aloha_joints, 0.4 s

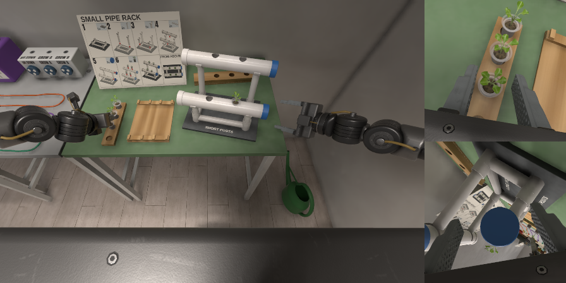R joints 53 63 -87 107 -2 -1 11, 558 -248 128, 60 68 -42, -68 14 -72, 80. L joints 64 63 -95 108 -23 -48 -66, 577 415 81, 70 11 -70, 15 -99 0, 41. Torso joints 833. Base. Head 0 59. Camera 118 0 664, 52 0 -85, 0 -100 0
[1.115, 1.107, -1.652, 1.893, -0.398, -0.845, -1.154, 0.38, 0.932, 1.099, -1.521, 1.869, -0.032, -0.018, 0.194, 0.72, 0.833, 0.000, 0.000, 0.000, 0.001, 1.023]

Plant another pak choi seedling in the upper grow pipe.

[1.054, 1.066, -1.685, 1.807, -0.255, -0.819, -1.243, 0.38, 0.932, 1.100, -1.521, 1.869, -0.032, -0.018, 0.194, 0.72, 0.833, 0.000, 0.000, 0.000, 0.001, 1.023]
